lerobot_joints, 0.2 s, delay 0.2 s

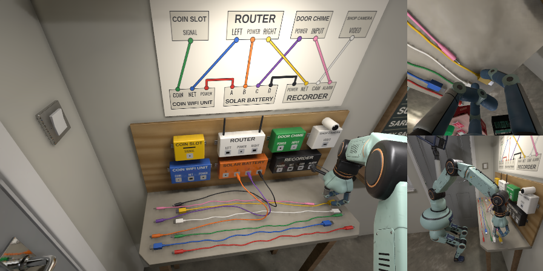R joints 36 42 74 6 53 45, 473 -366 792, 1 -5 -100, 11 -99 5, 29, tips 0 28 103, 17 10 146, -17 10 146. Torso joints 159. Base. Head -8 34. Camera 69 198 1428, 82 -11 -56, -13 -99 0
{"j1.pos": 35.8, "j2.pos": 42.0, "j3.pos": 73.9, "j4.pos": 5.7, "j5.pos": 53.2, "j6.pos": 45.3, "grip.pos": 21, "thumb_x.pos": 0.0, "thumb_y.pos": 28.5, "thumb_z.pos": 102.7, "index_x.pos": 17.2, "index_y.pos": 9.8, "index_z.pos": 146.1, "middle_x.pos": -17.1, "middle_y.pos": 9.8, "middle_z.pos": 146.1, "t1.pos": 159.4, "forward.pos": 0.0, "left.pos": 0.0, "turn_left.pos": 0.0, "pan.pos": -7.5, "tilt.pos": 34.1}

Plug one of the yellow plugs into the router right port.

{"j1.pos": 35.4, "j2.pos": 43.6, "j3.pos": 74.4, "j4.pos": 5.8, "j5.pos": 51.0, "j6.pos": 45.4, "grip.pos": 20, "thumb_x.pos": 0.0, "thumb_y.pos": 28.4, "thumb_z.pos": 102.8, "index_x.pos": 17.0, "index_y.pos": 9.8, "index_z.pos": 146.1, "middle_x.pos": -16.9, "middle_y.pos": 9.8, "middle_z.pos": 146.2, "t1.pos": 159.4, "forward.pos": -0.1, "left.pos": 0.0, "turn_left.pos": 0.0, "pan.pos": -7.5, "tilt.pos": 34.2}
